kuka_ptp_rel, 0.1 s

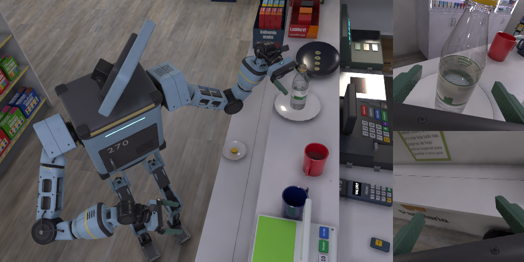R joints 62 36 -67 117 -128 42 6, 436 19 159, 32 78 -53, 92 -39 -1, 110. L joints 27 49 69 106 -110 96 -23, 340 672 434, 95 3 -30, 3 -100 -1, 109. Torso joints 482. Camera 1151 -162 1469, -61 27 -75, 51 85 -10

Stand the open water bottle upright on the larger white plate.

R: PTP_REL {A1 -0.05, A2 0.04, A3 -0.01, A4 0.04, A5 -0.02, A6 -0.04, A7 0.00}
L: PTP_REL {A1 -2.35, A2 0.79, A3 3.24, A4 0.68, A5 2.14, A6 1.15, A7 0.72}
L: GRIP(110.0)
